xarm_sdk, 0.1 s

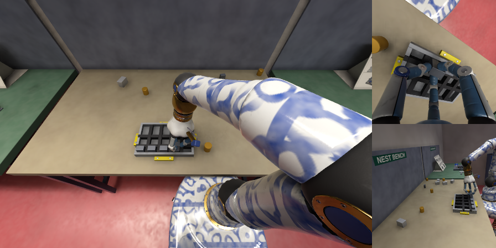R 253 183 933, -17 14 -98, 2 99 14, 17, tips 0 -15 145, 15 8 145, -16 8 146. Base. Head 0 55. Camera 12 151 1416, 57 0 -82, 0 -100 0
arm.set_servo_cartesian([253.2, 183.4, 932.7, 171.7, -9.8, -179.6])
arm.set_gripper_position(102)
arm.move_thumb(0.0, -14.6, 144.6)
arm.move_index(14.6, 8.1, 145.4)
arm.move_middle(-16.2, 8.4, 145.6)
base.move(0.0, 0.0, 0.0)
head.move(0.0, 55.1)

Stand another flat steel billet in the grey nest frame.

arm.set_servo_cartesian([253.7, 183.5, 932.5, 171.4, -10.0, -179.8])
arm.set_gripper_position(15)
arm.move_thumb(0.0, -9.2, 142.4)
arm.move_index(0.8, 4.8, 138.5)
arm.move_middle(-2.6, 4.3, 139.5)
head.move(-0.1, 55.0)
